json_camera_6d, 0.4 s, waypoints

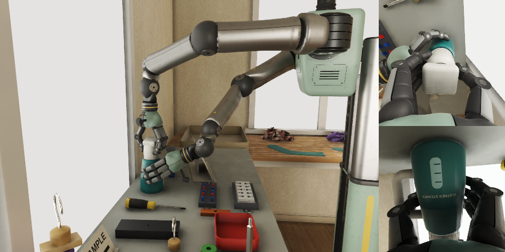R -152 179 1095, -88 43 19, -13 17 -98, 72, tips 0 -47 145, 23 47 146, 0 44 147, -23 36 146. L -147 87 1081, 0 99 16, -92 -6 39, 51, tips 0 32 145, 23 -28 146, 0 -36 147, -23 -27 146. Base. Camera 436, 0 -99 -17
{"right": {"position": [-0.152, 0.179, 1.095], "rotation": [0.449, 0.888, 0.095, -0.130, 0.170, -0.977], "gripper": 0.072, "thumb": [0.000, -0.047, 0.145], "index": [0.023, 0.047, 0.146], "middle": [0.000, 0.044, 0.147], "ring": [-0.023, 0.036, 0.146]}, "left": {"position": [-0.147, 0.087, 1.081], "rotation": [-0.396, 0.150, -0.906, -0.918, -0.063, 0.391], "gripper": 0.051, "thumb": [0.000, 0.032, 0.145], "index": [0.023, -0.028, 0.146], "middle": [0.000, -0.036, 0.147], "ring": [-0.023, -0.027, 0.146]}, "base": [0.000, 0.000, 0.000]}

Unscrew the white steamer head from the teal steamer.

{"right": {"position": [-0.152, 0.179, 1.095], "rotation": [0.449, 0.888, 0.099, -0.133, 0.175, -0.976], "gripper": 0.057, "thumb": [0.000, -0.005, 0.134], "index": [0.023, 0.016, 0.142], "middle": [0.000, 0.015, 0.142], "ring": [-0.023, 0.017, 0.142]}, "left": {"position": [-0.147, 0.086, 1.079], "rotation": [0.465, 0.148, -0.873, -0.885, 0.076, -0.459], "gripper": 0.036, "thumb": [0.000, -0.007, 0.127], "index": [0.023, -0.007, 0.140], "middle": [0.000, -0.013, 0.141], "ring": [-0.023, -0.006, 0.139]}, "base": [0.000, 0.000, 0.000]}
